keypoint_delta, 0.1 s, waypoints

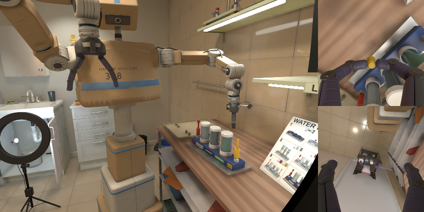R -217 51 573, 0 100 0, 86 0 52, 126, tips 0 -74 146, 0 74 147. L 404 331 892, 7 100 -1, -40 2 -91, 12, tips 0 16 129, 0 -13 130. Base. Camera 1286, 0 22 98, 100 2 0

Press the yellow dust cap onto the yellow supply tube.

R499500500501499500501499501i500500500 L486492462531497508525495484t500495497i500509496 B500500500
